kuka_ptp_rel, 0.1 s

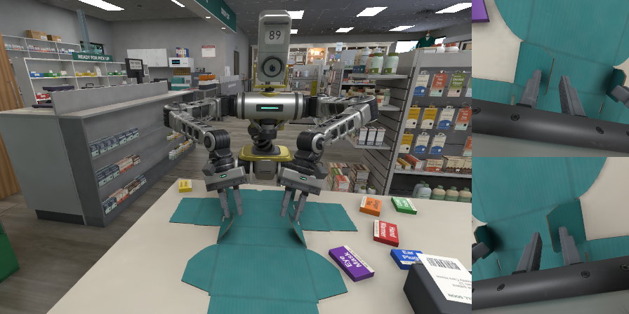R joints 89 31 -95 77 -94 59 -131, 601 -115 71, 34 26 -90, 1 -96 -27, 28. L joints 97 19 -108 73 93 -53 58, 600 42 71, 35 -25 -90, 1 -96 27, 28. Torso joints 339. Base. Camera 1166 -59 446, -93 -8 -35, -8 100 0

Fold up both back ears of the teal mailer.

R: PTP_REL {A1 -1.10, A2 -0.38, A3 0.36, A4 -0.53, A5 0.41, A6 -1.22, A7 -0.20}
L: PTP_REL {A1 -1.42, A2 -0.08, A3 0.65, A4 -0.57, A5 0.30, A6 1.42, A7 -0.38}
L: GRIP(28.4)
